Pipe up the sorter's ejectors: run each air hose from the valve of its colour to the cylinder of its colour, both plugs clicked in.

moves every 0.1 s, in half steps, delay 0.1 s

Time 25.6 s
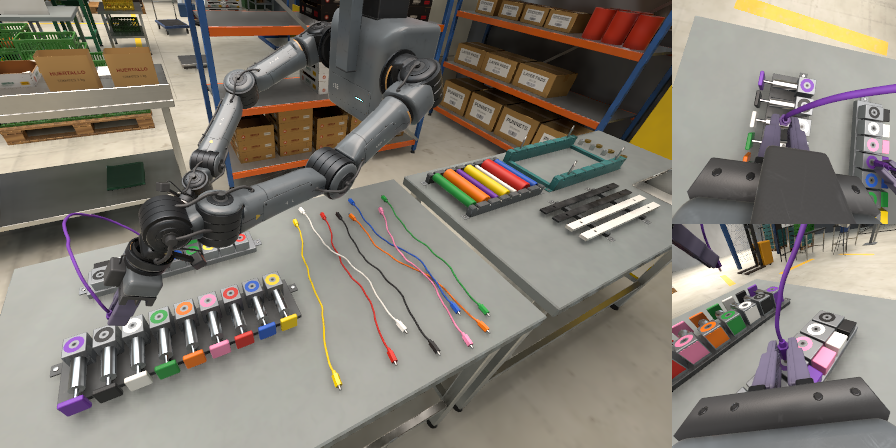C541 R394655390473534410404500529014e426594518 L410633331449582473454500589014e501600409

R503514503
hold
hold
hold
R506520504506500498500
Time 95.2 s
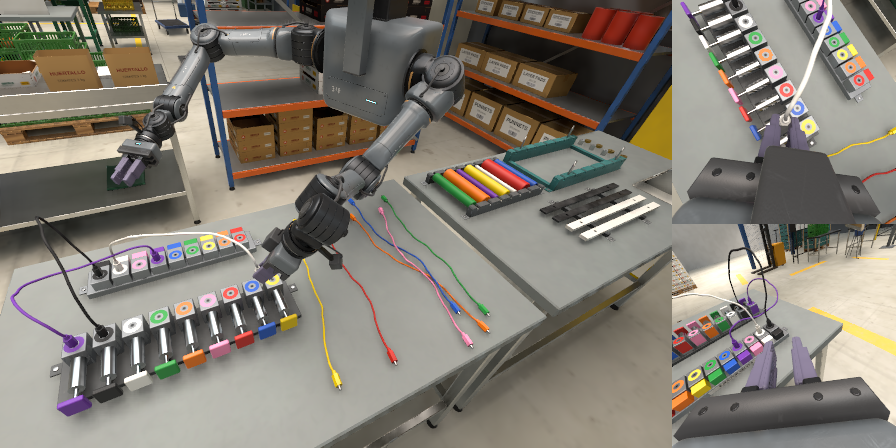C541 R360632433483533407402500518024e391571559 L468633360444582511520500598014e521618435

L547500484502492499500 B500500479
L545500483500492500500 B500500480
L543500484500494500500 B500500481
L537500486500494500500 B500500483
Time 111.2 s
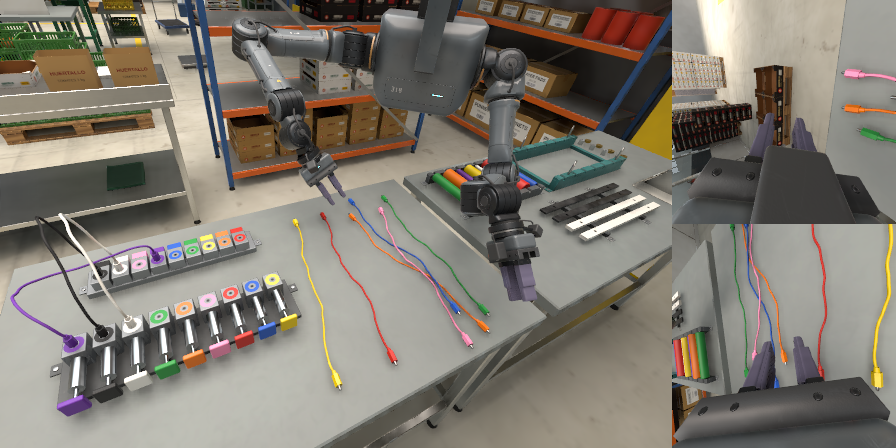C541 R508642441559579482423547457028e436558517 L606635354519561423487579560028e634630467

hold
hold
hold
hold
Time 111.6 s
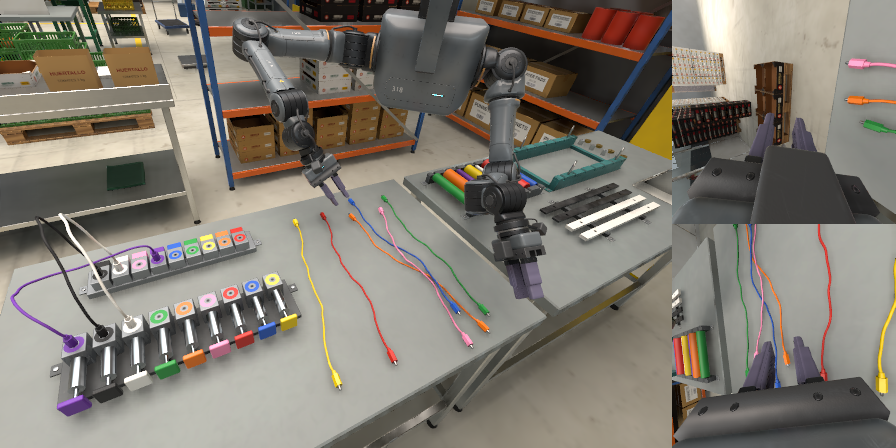C541 R511641440559579483424547456028e437558515 L610635356521561423486579559028e636630469

hold
hold
R514502514508498503500 L498500505501506491500
R531506531514494508500 L498502511502514478500
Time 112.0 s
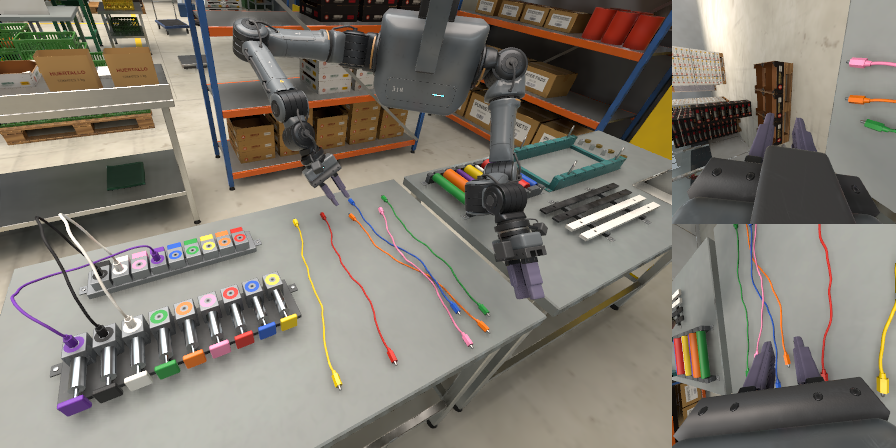C541 R511641440559579483424547456028e437558515 L611635356521561423486579559028e636630469

R550510547523492515500 L497504516506522464500
R562512562529490521500 L493506522508528454500
R565514565529490525500 L493508522511532449500
R563516564528490530500e563472418 L494512524514532448500
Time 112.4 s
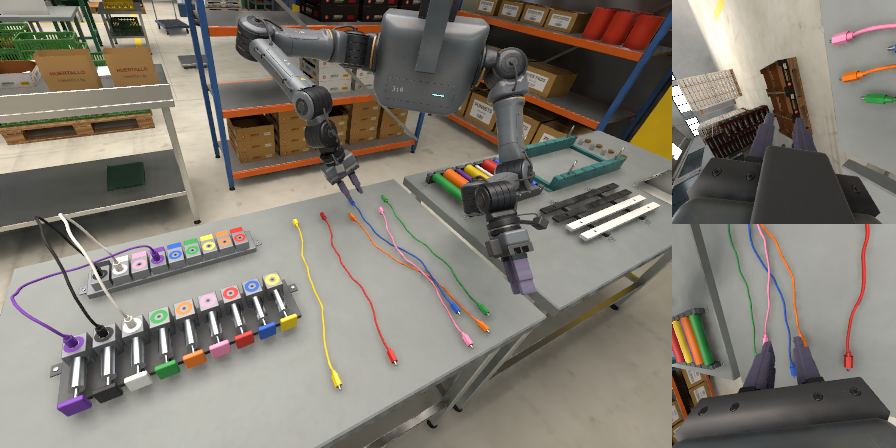C541 R523644452548587502421545459028e443554506 L609636360525558422522575562028e645628467

R561516565527492532500e577472415 L493514526514532448500
R563516566523494534500e590476417 L492518524516532447500
R563518566520494535500 L492524524519532448500
R562518562517494539500 L494528524520530450500
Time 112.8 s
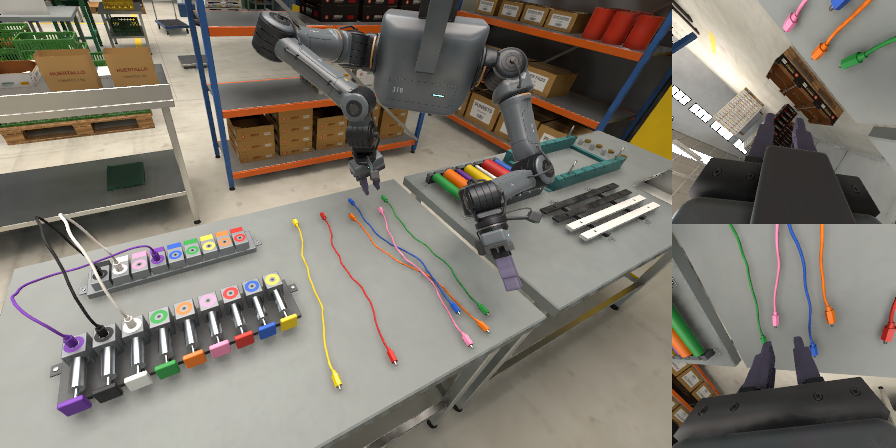C541 R535647465528594520414534462028e459549488 L608639365528556422560553560028e655622464

R559524559513494540500 L495536526522530451500
R558532557509496540500 L494544524523528453500
R549544550506498532500 L493560520519524461500
R537550535503498525500 L495570515515518471500
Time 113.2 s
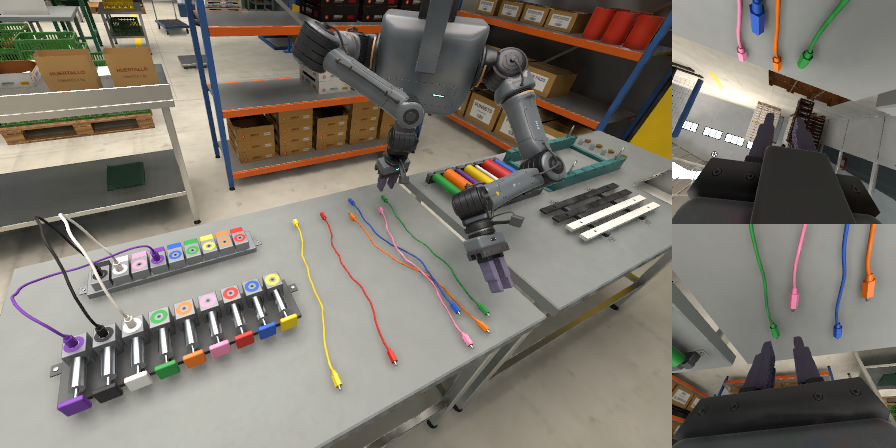C541 R550654480495595531408508461028e487549472 L606649370533557425588511547028e660618462

R518544519501498515500 L495562510508508486500
R507534506 L497544503503502497500
R499518498 L497524499
hold
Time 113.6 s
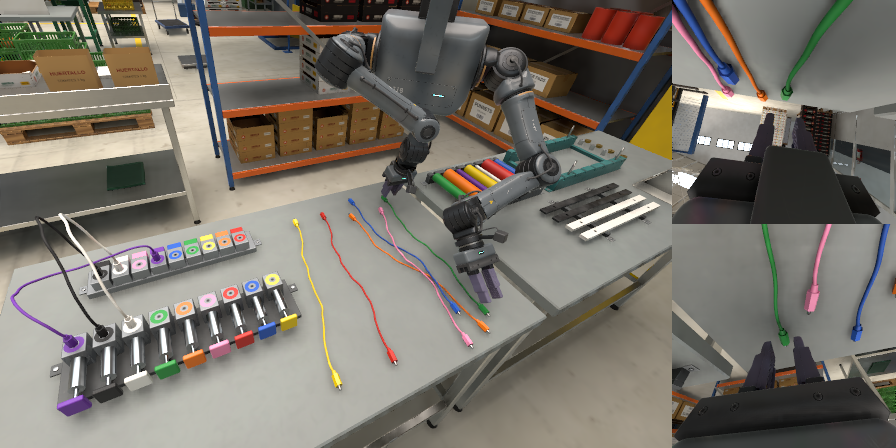C541 R554662484486594531408500460028e502556467 L606660372535557426591500542028e658620463

hold
hold
hold
hold
hold
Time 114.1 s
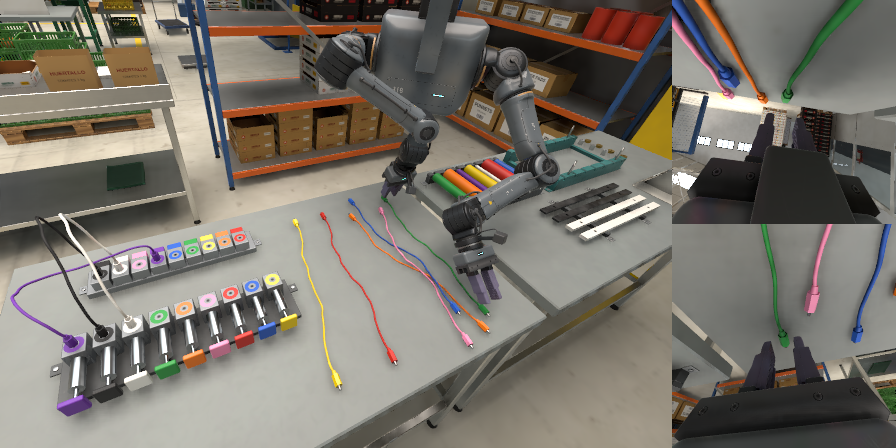C541 R554663483486594531408500460028e502557467 L606661372534558426591500542028e658620463

R496512512500498500500 L498512501499502498500
R492524524500496500500 L494524502e493508509
R494528519 L495528504500502500500e489512511
R496528506 L499526503e493512509
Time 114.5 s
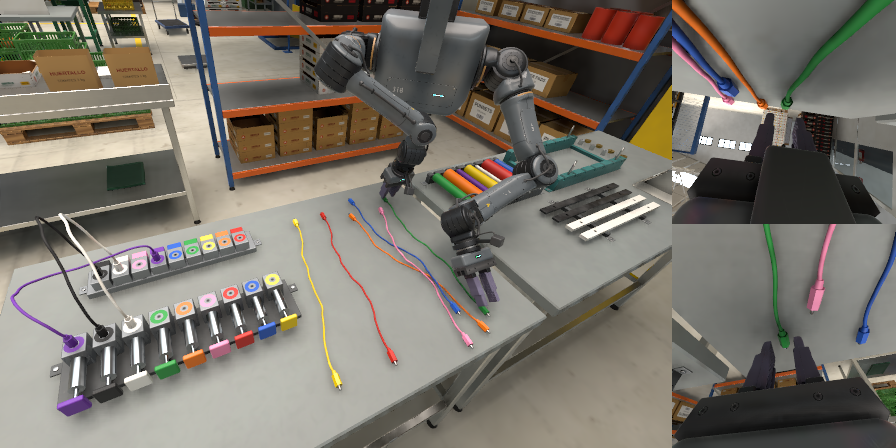C541 R553666487486594531409500458028e502559467 L605665372534557425591500541028e657621464

R499522498 L500522500
R502516499 L499516498
R500514500 L500514500
R500512500 L500510500
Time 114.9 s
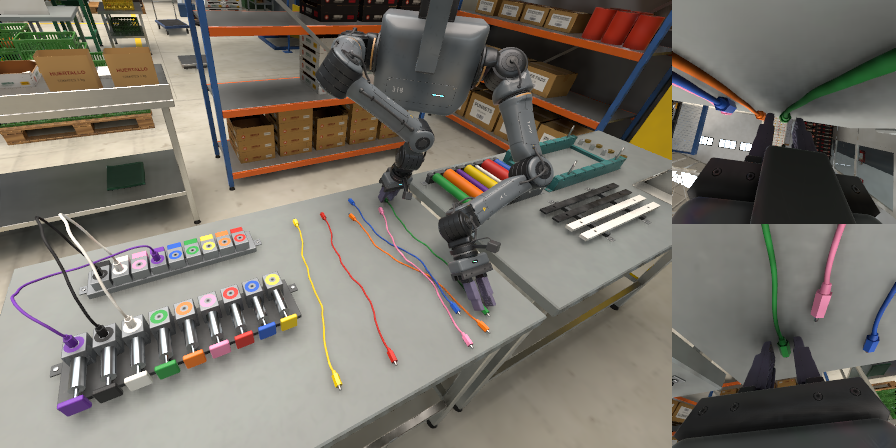C541 R553671487486594531409500458028e503562466 L605669372534557425591500541028e656623465

L500506500
hold
hold
R500504500500500500472 L500502500500500500472
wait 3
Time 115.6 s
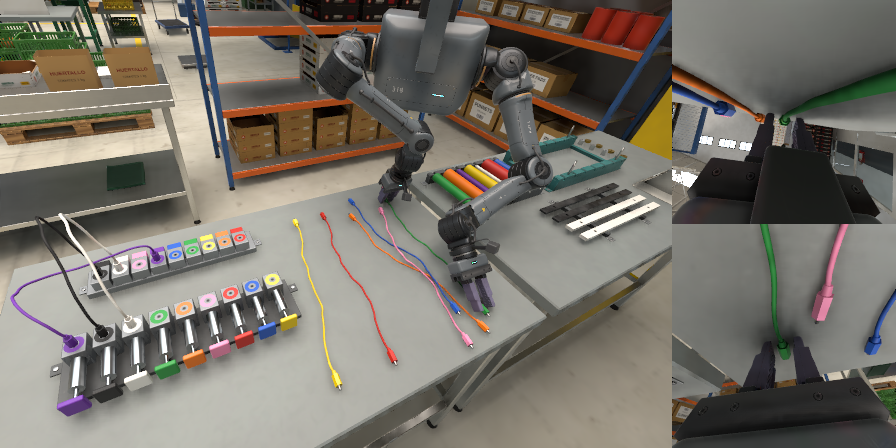C541 R553672487486594531409500458028e503563466 L605670372534557425591500541028e655624465

R500502500
hold
hold
hold
R500476500 L500474500
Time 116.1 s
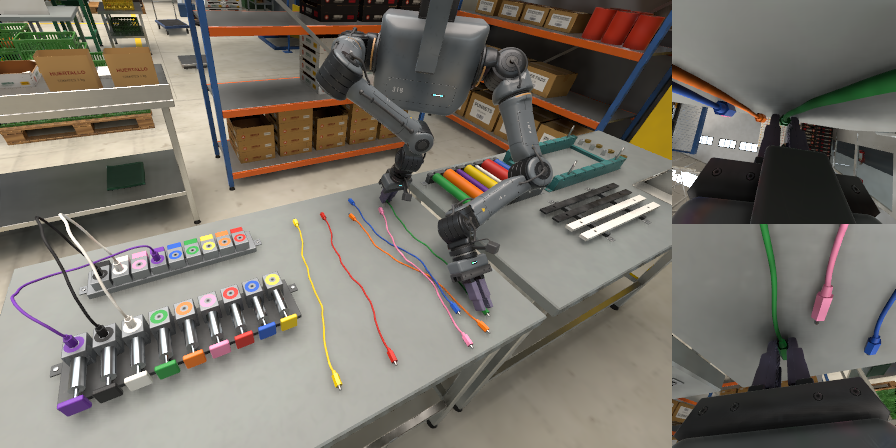C541 R553672487486594531409500458014e503563466 L605670372534557425591500541014e655624465

R500446494500500496500 L499446498500498504500
R499426464503498480500e440446516 L495424487493486522500
R497420435505498462500e402446530 L488420481488474541500
R494430415503496452500e393466538 L480432475486466552500
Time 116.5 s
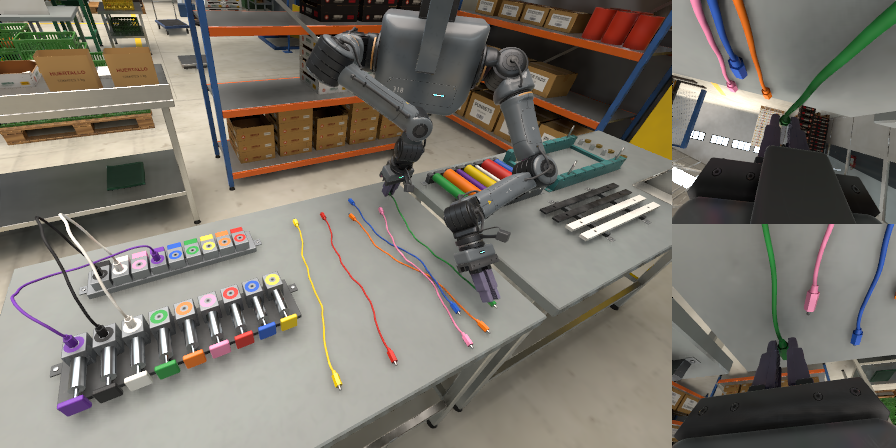C541 R553659481496595532410510457014e496556468 L605657371532558425587512547014e657621464

R494446406500496449500e402488539 L480450475487462556500
R496458403493496447500e417502540 L482460475490462557500
R496464405487496447500 L484466474490462557500
R495466408484496451500 L483470477491462557500
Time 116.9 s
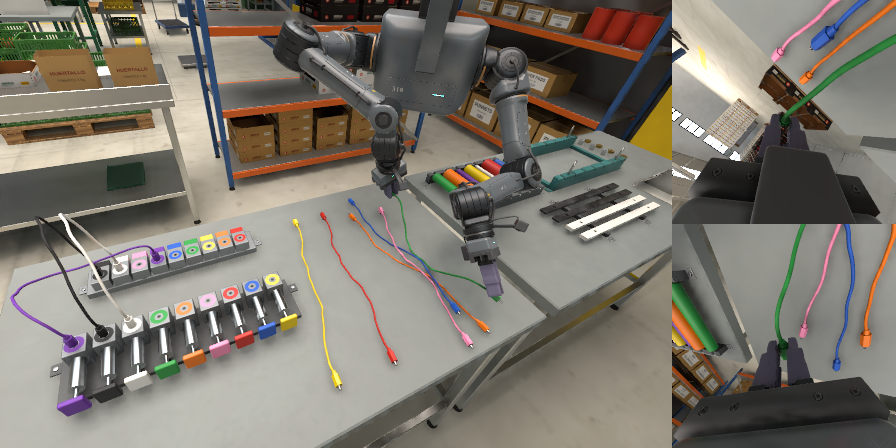C541 R552648461531590530422543454014e475551476 L601646365526565428557550566014e648625464

R494466406478498453500 L483470477494460558500
R494468404472498455500 L482470475496460557500
R491470403467498457500 L482472475498462558500
R490472401462500461500 L482474475502462557500e421490500
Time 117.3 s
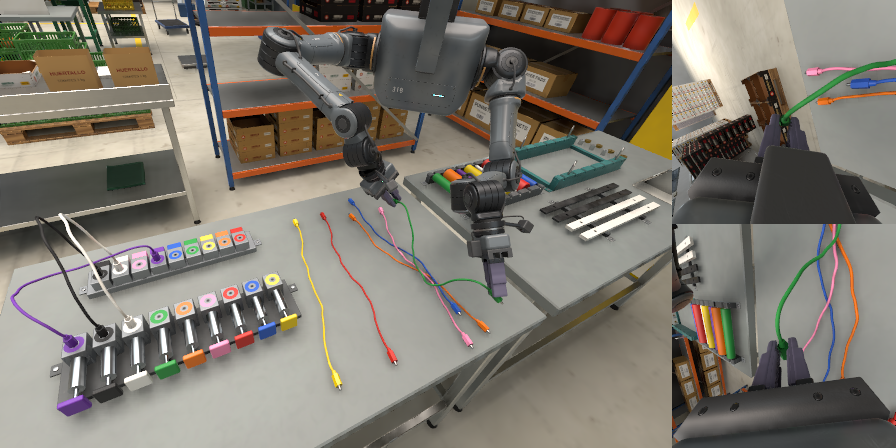C541 R550640439561577516442558442014e463556483 L596640360516572432507568573014e634627465

R492472400459500466500 L480476475504460556500e421480495
R492474398455502470500 L480478475507460557500e426474491
R488478400451504473500 L482478475509462557500e433468491
R489480402448504477500 L481482477510462556500e436460488
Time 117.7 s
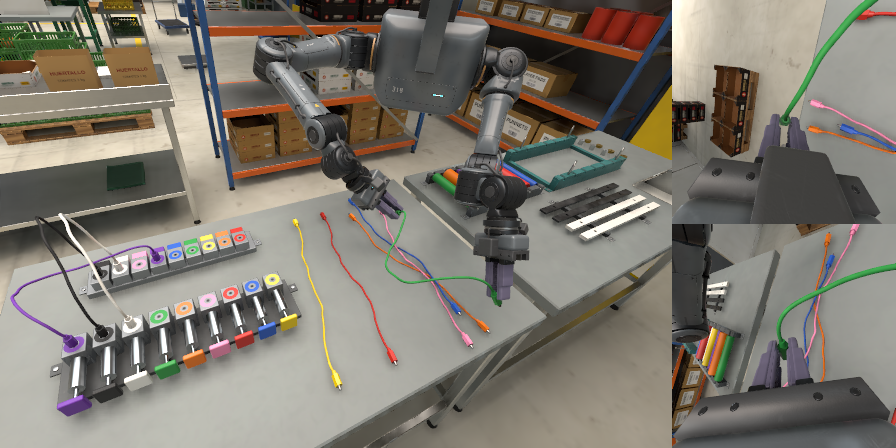C541 R548634417579561493456548424014e458563487 L592635354502579439456556570014e616623464

R489482402446506482500 L479482478512462555500
R487484402444506487500 L479484478514462555500
R487486404443508491500 L481486477518464553500
R492490422454508496500 L482492481516472543500
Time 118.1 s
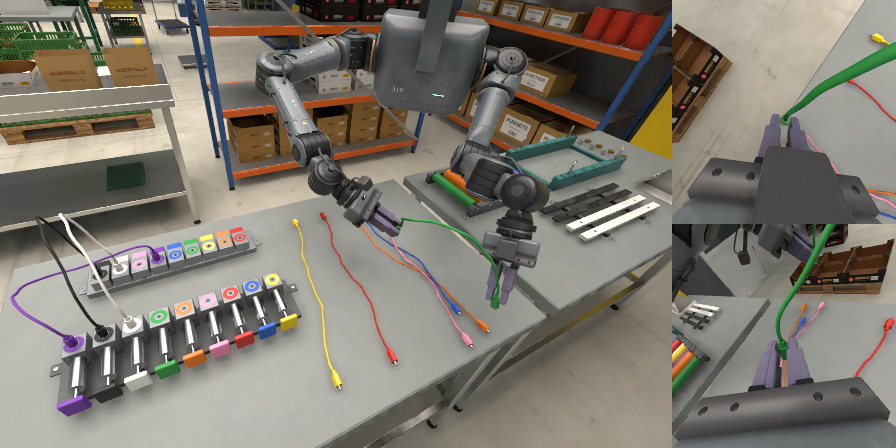C541 R544630395585543468458518411014e458572487 L587631349484582445420521555014e603613461

R495494446468506499500 L487494488512480532500
R498498473483504500500 L494498496506490517500
hold
hold
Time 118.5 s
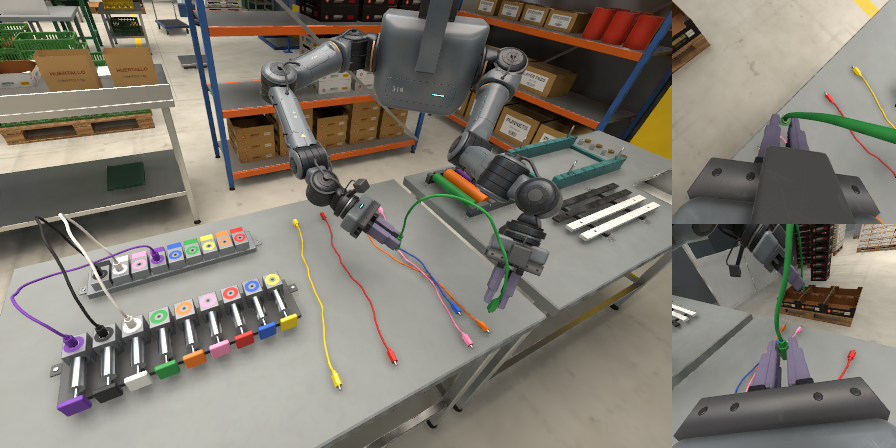C541 R543628385584534457454500411014e461577485 L585630347474582449411500546014e599605458

hold
B501499499
B505496490
B512490474
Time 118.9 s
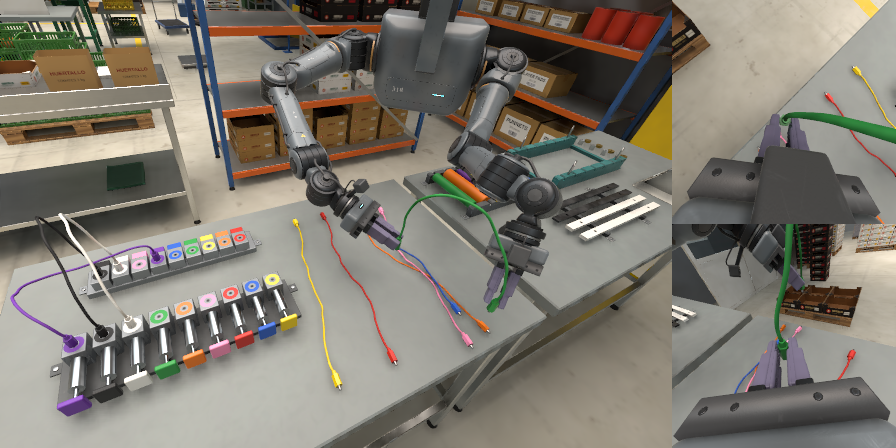C541 R542629385584534457454500411014e461577485 L584630346474582449411501546014e599605458

B519483458
R490498497 B525477446
B528474439
B527475439
